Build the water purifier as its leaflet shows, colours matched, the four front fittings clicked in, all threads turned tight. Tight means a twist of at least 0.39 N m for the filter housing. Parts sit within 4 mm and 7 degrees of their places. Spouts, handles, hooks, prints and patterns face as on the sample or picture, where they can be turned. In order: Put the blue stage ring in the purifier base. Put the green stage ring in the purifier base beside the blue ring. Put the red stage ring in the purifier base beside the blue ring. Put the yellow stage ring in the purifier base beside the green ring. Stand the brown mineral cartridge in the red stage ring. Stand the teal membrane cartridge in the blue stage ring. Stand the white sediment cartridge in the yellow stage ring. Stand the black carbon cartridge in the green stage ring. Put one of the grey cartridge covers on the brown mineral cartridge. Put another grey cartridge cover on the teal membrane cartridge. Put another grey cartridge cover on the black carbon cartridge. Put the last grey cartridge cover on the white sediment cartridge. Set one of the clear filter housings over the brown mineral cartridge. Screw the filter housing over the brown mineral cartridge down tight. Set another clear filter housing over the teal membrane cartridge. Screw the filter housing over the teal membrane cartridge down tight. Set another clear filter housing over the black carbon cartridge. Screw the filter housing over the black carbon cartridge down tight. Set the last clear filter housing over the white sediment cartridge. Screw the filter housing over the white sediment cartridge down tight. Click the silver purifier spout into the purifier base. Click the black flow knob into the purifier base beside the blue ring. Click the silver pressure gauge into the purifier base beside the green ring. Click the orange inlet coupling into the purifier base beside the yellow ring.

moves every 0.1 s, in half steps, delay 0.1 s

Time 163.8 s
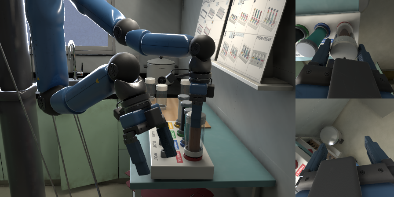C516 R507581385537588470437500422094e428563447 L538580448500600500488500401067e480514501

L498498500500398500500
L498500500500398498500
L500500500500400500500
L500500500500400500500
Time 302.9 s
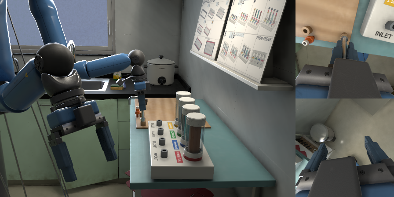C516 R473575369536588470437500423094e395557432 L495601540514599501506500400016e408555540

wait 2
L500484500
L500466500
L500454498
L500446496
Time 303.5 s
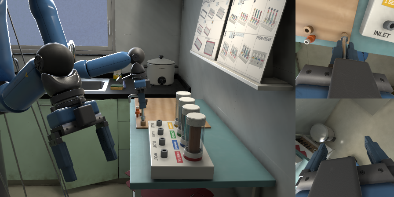C516 R473575369536588470437500423094e395557432 L495598540514599501506500400016e408555540

L503438480
L509436460500500502500
L514448433
L521466411500502502500
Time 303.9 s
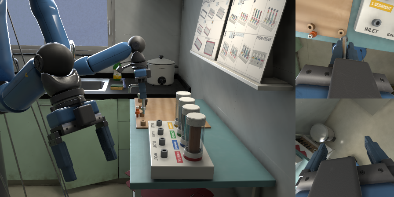C516 R473575369536588470437500423094e395557432 L496585536514599501506500400016e412554539

L522482397
L520494393498502502500
L520498395
L522498395498502502500
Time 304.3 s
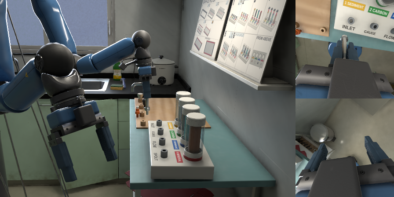C516 R473575369536588470437500423094e395557432 L500580514512599501505500400016e421550532

L522500395
L522500395
L522500395498502500500
L522498395
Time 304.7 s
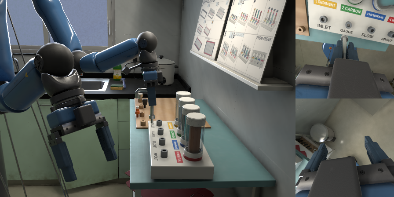C516 R473575369536588470437500423094e395557432 L505580491511599501504500400016e429545522

L520498395498502502500
L520498395
L522500397
L523500403498502500500
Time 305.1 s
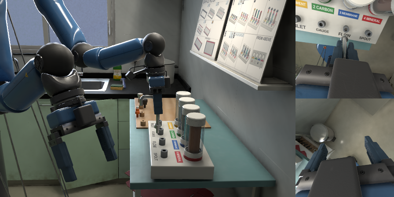C516 R473575369536588470437500423094e395557432 L510580467510600500503500400016e437535509

L517498421
L512500440
L509510464
L504514488
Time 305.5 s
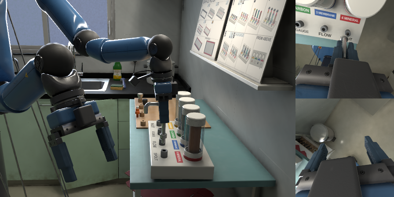C516 R473575368536588470437500423094e395557432 L514580449509600500502499400016e444523497

L500510498
hold
hold
hold
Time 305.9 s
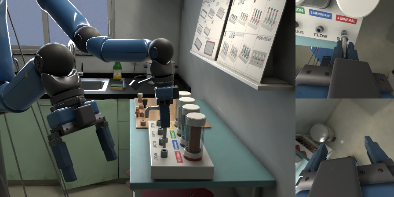C516 R473575369536588470437500423094e395557432 L514583447509600499502499400016e445521496

L500500500
L502504500500502502500
L502508502502502502500
L502510502502502502500
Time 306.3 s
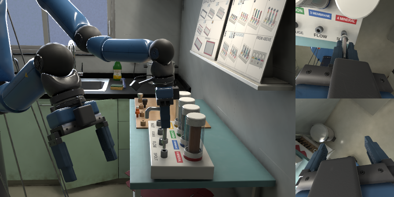C516 R473575369536588470437500423094e395557432 L514583447509600499501499400016e445520496

L500510500
L500508500
L500510500
L500510500
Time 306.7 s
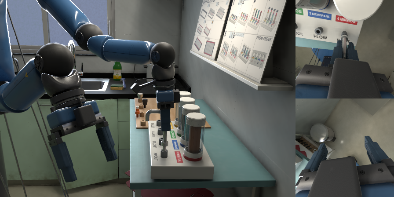C516 R473575369536588470437500423094e395557432 L515586447508600500501500400016e446519495

L500510500
L500508500
L500508500
L500510500
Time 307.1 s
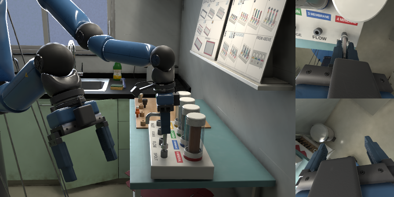C516 R473575369536588470437500423094e395557432 L515588447508600500501500400016e447518495

L500508500
L498508500
L498510502
L498510502
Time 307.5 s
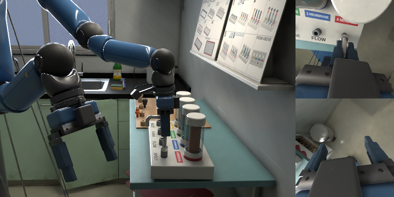C516 R473575369536588470437500423094e395557432 L515590447508600500501500400016e447517495

L496516502
L496518504
L496522504
L494528504
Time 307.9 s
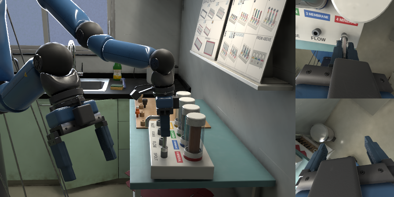C516 R472575369536588470437500423094e395557432 L514590447508600500501499400016e447517494

L494532506
L492536508
L492542508
L492546508
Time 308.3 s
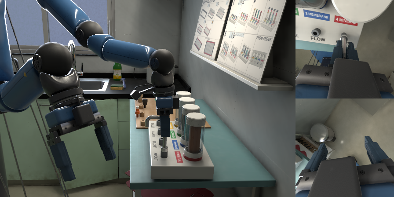C516 R472575369537588470437500423094e395557432 L514591447508600499501499400016e448516494

L490546510
L490544510
hold
hold
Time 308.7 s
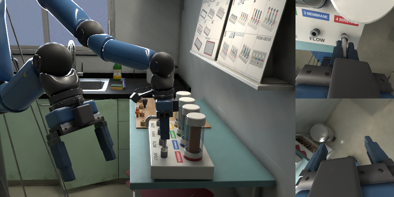C516 R472575369536588470437500423094e395557432 L514593447508600499501499400016e448516494

hold
L494524508
L498514506
L500504504
L502494502
